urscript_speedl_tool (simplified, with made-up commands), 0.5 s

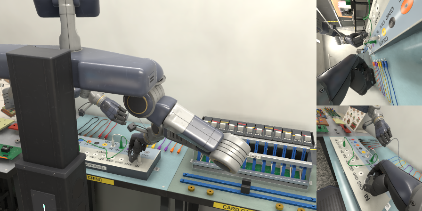R -100 725 1184, -36 93 -5, -32 -8 95, 12, tips 15 27 124, 15 66 125, 6 43 74, -10 41 64, -22 39 60. L -138 687 1415, 74 62 27, -34 0 94, 0, tips 18 -38 106, 19 -52 108, 6 -45 62, -10 -43 56, -22 -42 51. Base. Camera 787, 0 39 92, 100 -1 0

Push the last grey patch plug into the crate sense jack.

right: speedl(in_tool([-0.012, 0.009, -0.128, 0.01, 0.02, 0.02]), a=5)
right: rq_move(222)
right: set_thumb([0.000, 0.000, 0.000])
right: set_index([0.000, 0.000, 0.000])
right: set_middle([0.000, 0.000, 0.002])
right: set_ring([0.000, -0.002, 0.003])
right: set_little([0.000, 0.000, 0.000])
left: speedl(in_tool([0.000, 0.000, 0.000, 0.00, 0.00, 0.00]), a=5)
left: rq_move(255)
left: set_thumb([0.000, 0.000, 0.000])
left: set_index([0.000, 0.000, 0.000])
left: set_middle([0.000, 0.000, 0.000])
left: set_ring([0.000, 0.000, 0.000])
left: set_little([0.000, 0.000, 0.000])
set_base([0.000, 0.000, 0.000])
